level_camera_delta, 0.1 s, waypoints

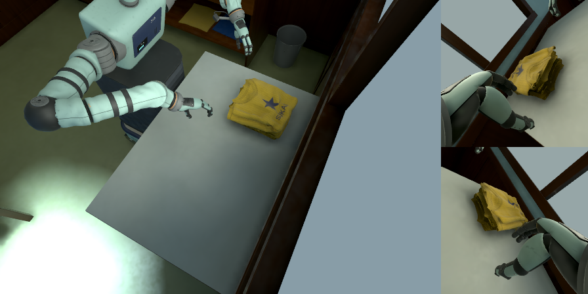R -73 771 494, 18 98 2, 98 -18 11, 59, tips 12 4 105, 18 75 105, 3 75 106. L 102 771 821, 15 94 -30, -43 34 84, 59, tips 13 -4 105, 17 -75 105, 3 -75 105. Base. Camera 912, 1 91 42, 100 -1 0

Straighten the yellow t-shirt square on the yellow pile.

R530510490501512504522t500486499i500514499m500514500 L530510490505488505522t500514499i500486499m500486500
